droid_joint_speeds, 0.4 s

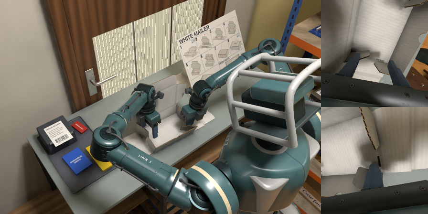R joints 106 33 -118 112 -85 55 -100, 414 -77 25, 7 20 -98, -6 -98 -21, 0. L joints 102 27 -107 92 104 -78 -28, 471 93 72, -5 -4 -100, -100 1 5, 68. Torso joints 393. Base. Camera -204 578 1059, 54 -44 -72, -62 -78 1

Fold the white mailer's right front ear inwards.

[-0.11, -0.03, -0.06, -0.04, -0.13, -0.09, 0.07, 1.00, -0.10, 0.00, 0.10, -0.24, 0.24, -0.13, -0.24, 0.39, -0.001, 0.000, 0.000, 0.000]
